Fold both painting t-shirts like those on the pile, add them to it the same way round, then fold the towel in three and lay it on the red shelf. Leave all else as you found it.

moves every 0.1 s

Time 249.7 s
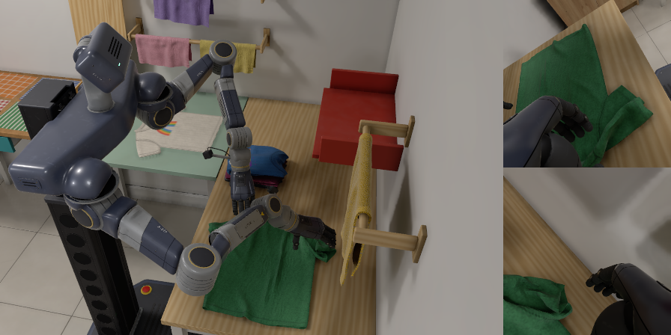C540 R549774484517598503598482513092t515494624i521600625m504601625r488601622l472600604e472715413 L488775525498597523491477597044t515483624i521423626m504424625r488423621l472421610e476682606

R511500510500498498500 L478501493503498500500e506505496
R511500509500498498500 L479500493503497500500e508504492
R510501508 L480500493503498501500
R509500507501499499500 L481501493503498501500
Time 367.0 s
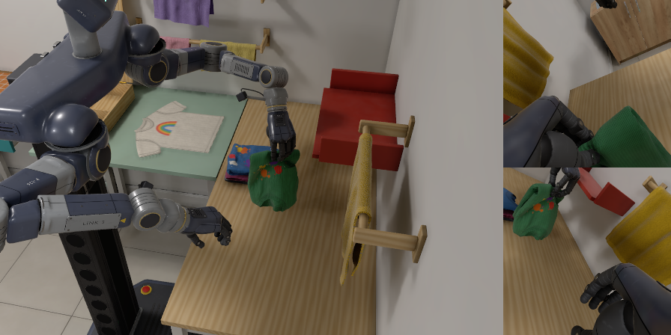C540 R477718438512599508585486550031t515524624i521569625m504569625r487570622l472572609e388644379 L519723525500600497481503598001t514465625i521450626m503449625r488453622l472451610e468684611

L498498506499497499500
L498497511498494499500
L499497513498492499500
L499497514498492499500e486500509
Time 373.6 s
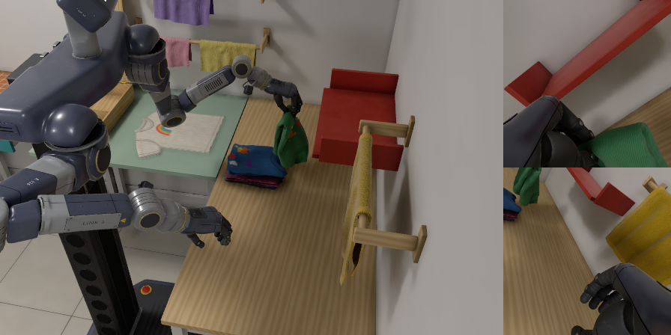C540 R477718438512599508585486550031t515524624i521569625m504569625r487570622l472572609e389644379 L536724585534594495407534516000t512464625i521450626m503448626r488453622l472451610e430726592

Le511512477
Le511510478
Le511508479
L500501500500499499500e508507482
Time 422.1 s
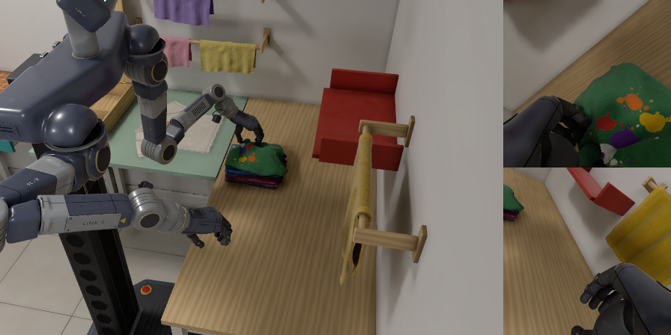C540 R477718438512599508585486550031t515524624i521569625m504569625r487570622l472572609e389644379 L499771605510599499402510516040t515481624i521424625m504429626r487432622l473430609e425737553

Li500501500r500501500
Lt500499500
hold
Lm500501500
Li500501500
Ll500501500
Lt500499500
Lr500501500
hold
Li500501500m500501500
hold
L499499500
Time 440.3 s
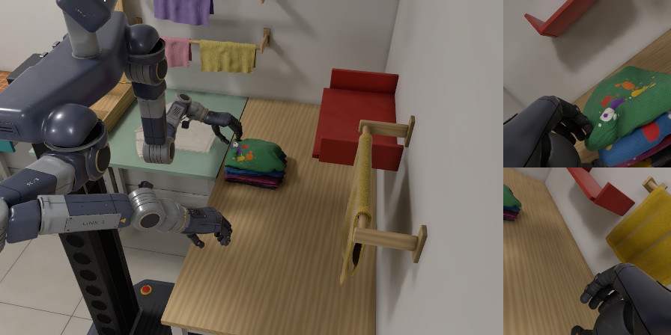C540 R477718438512599508585486550031t515524624i521569625m504569625r487570622l472572609e389644379 L482773614546589493413546515033t515477624i521429625m504429625r488429621l473427609e425737551

L490498502500500501500
L491496500
L493494498
L495492496500500501500
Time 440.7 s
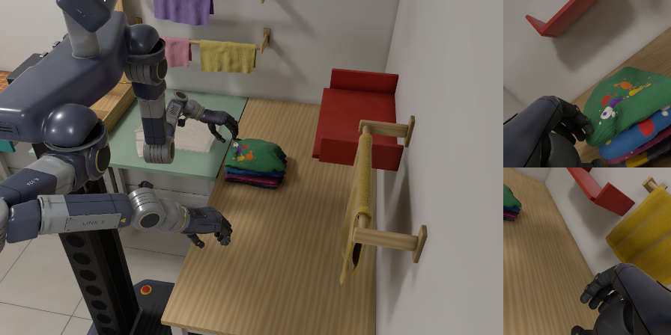C540 R477718438512599508585486550031t515524624i521569625m504569625r487570622l472572609e389644379 L478771614545589493412545515033t515477624i521429625m504430625r488429621l473427609e425737550

L496491495
L496492495
L496492496
hold
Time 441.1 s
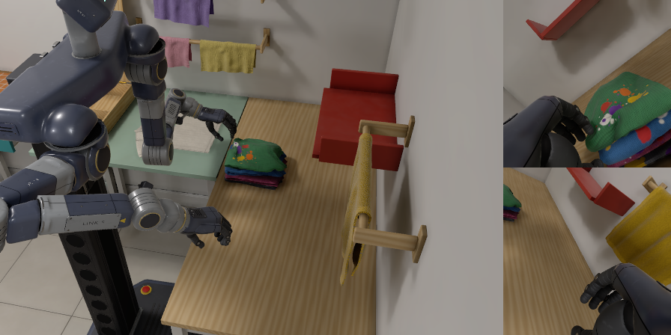C540 R477718438512599508585486550031t515524624i521569625m504569625r487570622l472572609e389644379 L476767612544590493412544515033t515477624i521429625m504430625r488429621l473427609e425737548

hold
hold
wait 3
L500500501
hold
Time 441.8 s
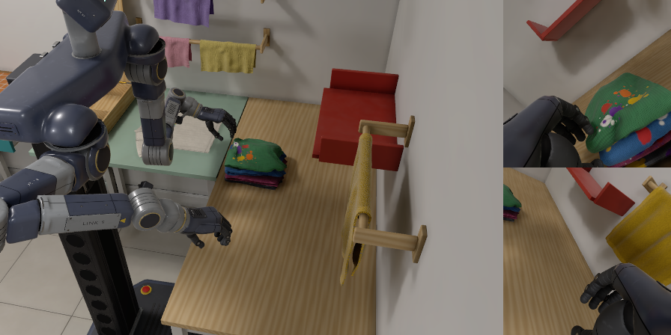C540 R477718438512599508585486550031t515524624i521569625m504569625r487570622l472572609e389644379 L477767612544590493412544515033t515477624i521429625m504430625r488429621l473427609e425737548

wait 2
Lt504498500i500496501m500499500
Lt528484498i501479500m500487503r499495502
Lt547464485i503456492m500458502r498478502l497490500
Lt546447468i505439476m500440492r496448493l492473494
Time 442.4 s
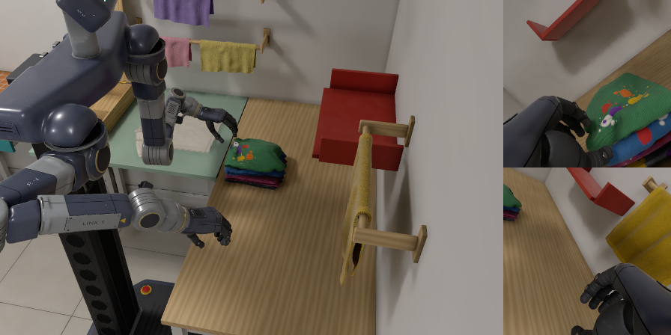C540 R477718438512599508585486550031t515524624i521569625m504569625r487570622l472572609e389644379 L477767612544590493412544515038t544463622i522407625m504413629r487421623l472424609e425737548

Lt520440457i504452474m501439479r496437478l489460483
Lt495452463r497456479l491464479
Lt486473480i501490490r499481486l496480486
Lt491491494m500492492r499492492l499492493
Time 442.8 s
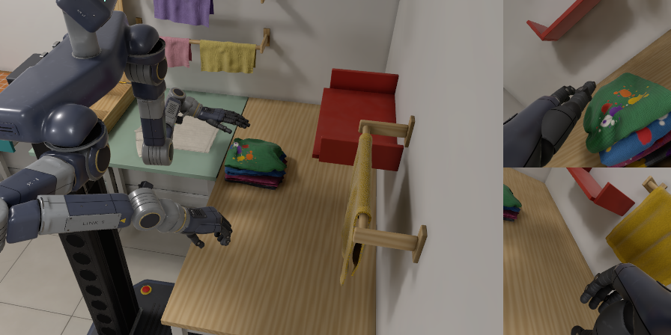C540 R477718438512599508585486550031t515524624i521569625m504569625r487570622l472572609e389644379 L477767612544590493412544515029t562400576i526359599m505353609r483360603l461381589e425737548

Lt494497499m500494493r500495494l499496496
L502500498t496498499
L508500494l499498497
L513500491l500500499
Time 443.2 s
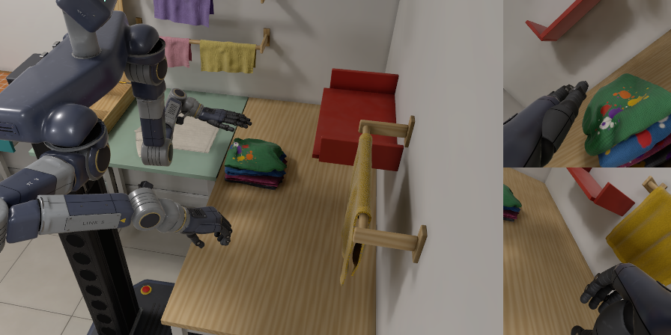C540 R477718438512599508585486550031t515524624i521569625m504569625r487570622l472572609e389644379 L478767610544590493412544515030t556396574i527356597m505347602r483356597l460377586e424737547

L516500490500500499500
L518500488499500498500l500501501
L520500487l500501501
L523501486500500498500l500497497
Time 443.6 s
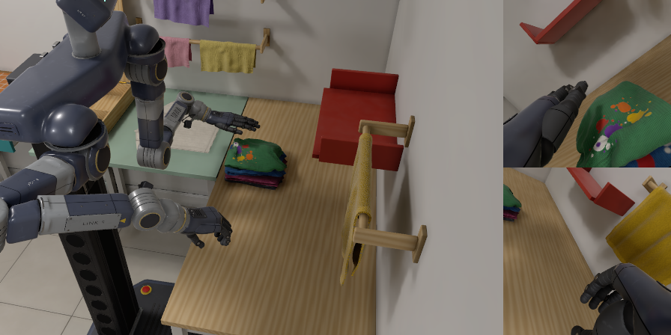C540 R477718438512599508585486550031t515524624i521569625m504569625r487570622l472572609e389644379 L487767605545589492412546514029t555396574i527356597m505347602r483355597l461381590e422736544

L525501484
L527502482500500498500e496499491
L528503481500500497500l500500499
L528504482500499497500
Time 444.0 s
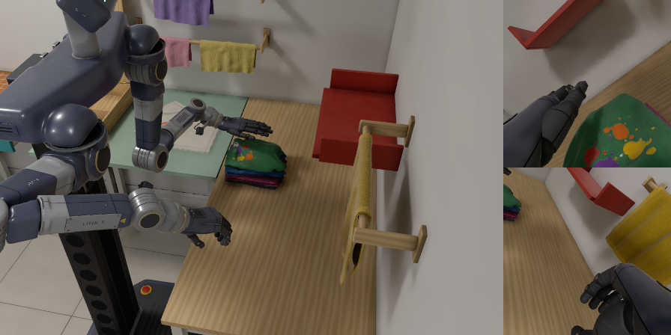C540 R477718438512599508585486550031t515524624i521569625m504569625r487570622l472572609e389644379 L499768597548588492414548514029t555396574i527356597m505347602r483355597l461378587e420736540

L526505483
L520506487500500498500l499498497
L513508491l499497496
L508510495
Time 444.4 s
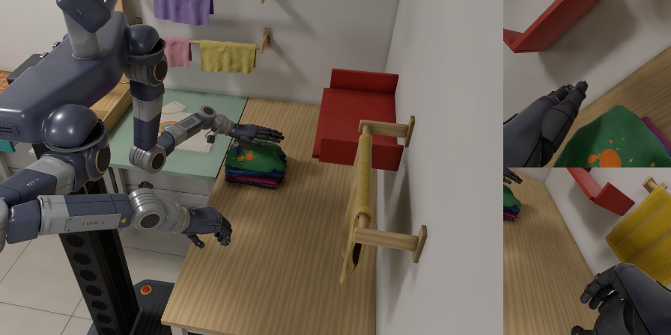C540 R477718438512599508585486550031t515524624i521569625m504569625r487570622l472572609e389644379 L509771591550586492415550514029t555396574i527356597m505347602r483355597l461380589e418736540

L504514498500500499500
L501512500
hold
L499501500
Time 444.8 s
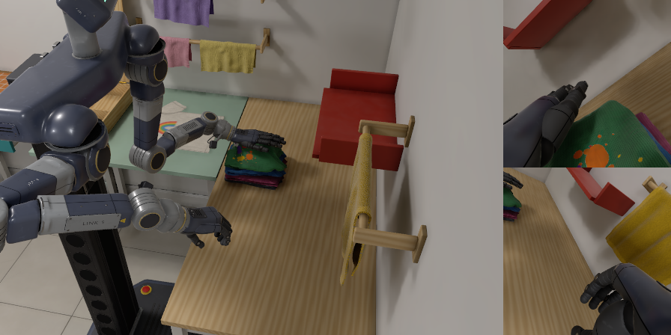C540 R477718438512599508585486550031t515524624i521569625m504569625r487570622l472572609e389644379 L510776590550586492415551514029t555396574i527356597m505347602r483355597l461380589e418736541

hold
hold
L499501501
L499503501
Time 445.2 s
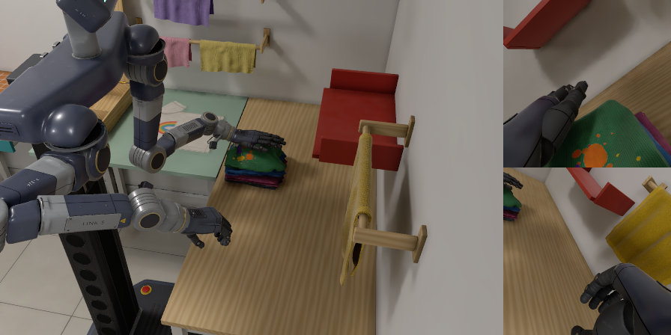C540 R477718438512599508585486550031t515524624i521569625m504569625r487570622l472572609e389644379 L510776590550586492415551514029t555396574i527356597m505347602r483355597l461380589e418736540

L499505501
L499505501
L499505501
L499505501
